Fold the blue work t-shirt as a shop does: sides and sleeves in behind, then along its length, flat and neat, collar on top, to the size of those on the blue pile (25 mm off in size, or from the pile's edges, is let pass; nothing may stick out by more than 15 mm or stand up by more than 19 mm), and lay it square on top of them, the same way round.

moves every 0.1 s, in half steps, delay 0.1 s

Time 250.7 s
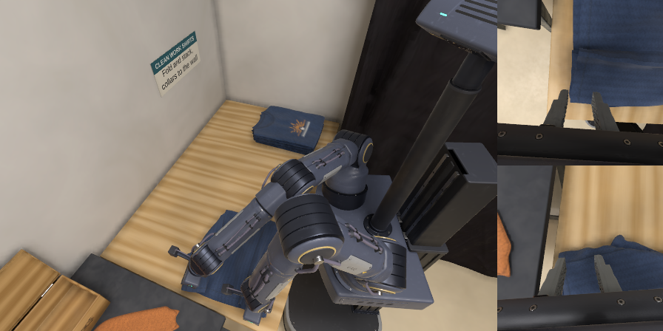C548 R435730334454587515522495597039e522638360 L495734309497599512534490593032e519599304

R485544481 L502534500
R493542489 L502530500
R498536498 L502526502
R502532502 L504522502
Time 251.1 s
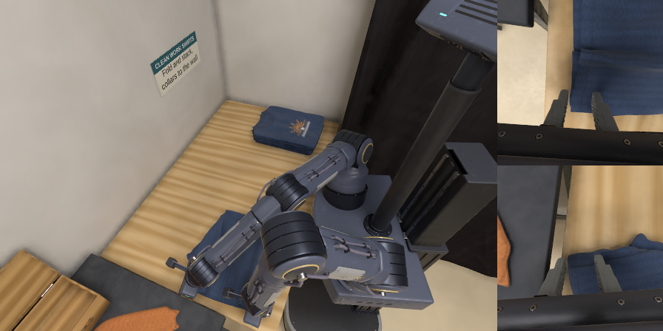C548 R432739330454587515522495597039e518651359 L495741309497599513535489593032e513605301

R502526502 L502518502
R502518502 L502512502
R502512502 L502510502
R502508502 L502508500
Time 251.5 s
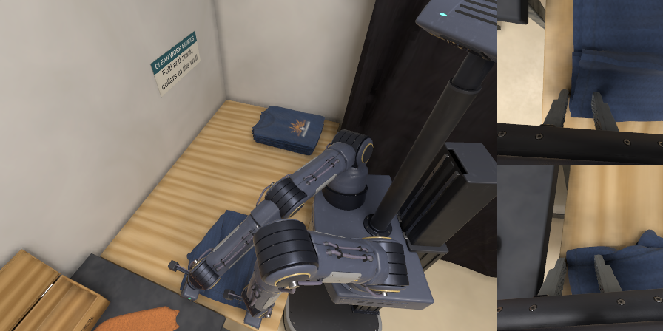C548 R432744330454587515522495597039e518656359 L495745310497599513535489593032e510609299

R502506500 L502506500
R502506500 L502504502
L502504502
hold
